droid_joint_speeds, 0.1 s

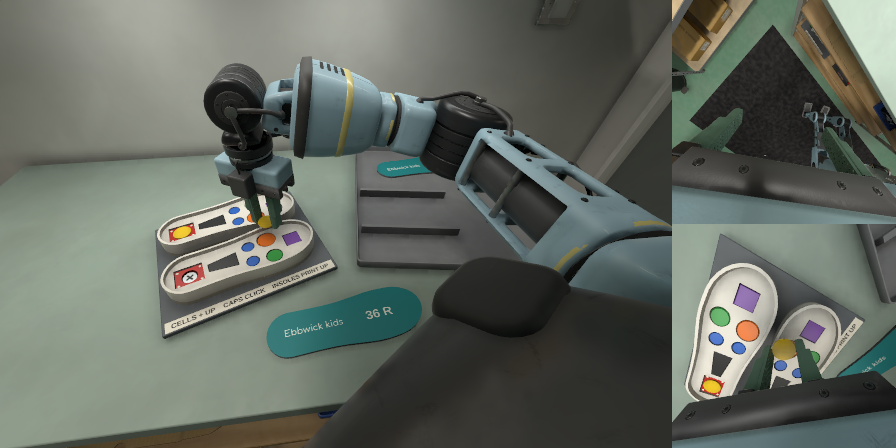R joints 115 38 -77 91 -93 101 117, 555 -213 74, -1 0 -100, -90 -44 1, 31. L joints 38 121 14 99 125 -106 15, 359 480 320, 0 0 -100, 0 -100 0, 110. Torso joints 376. Base. Head -41 44. Camera 187 -55 422, 54 -48 -69, -66 -75 0

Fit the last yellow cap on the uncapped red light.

[0.03, -0.57, -0.03, -0.26, -0.04, 0.03, 0.62, 0.77, -0.01, 0.00, 0.00, -0.01, 0.00, 0.00, -0.01, 0.00, 0.000, 0.000, 0.000, 0.00, 0.00, 0.00]
